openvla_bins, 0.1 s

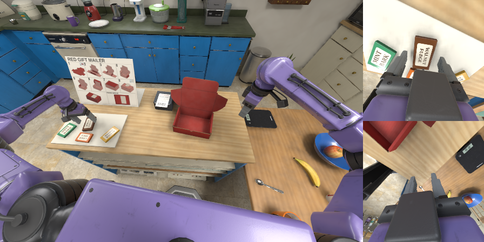R 295 -45 560, 0 56 83, 70 -60 40, 40. L -575 -3 733, 1 56 83, 99 -10 6, 82. Base. Head 10 56. Camera 654, 0 -56 -83

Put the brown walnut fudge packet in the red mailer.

128 128 128 128 128 128 108 128 130 132 128 127 128 204 128 128 128 128 128
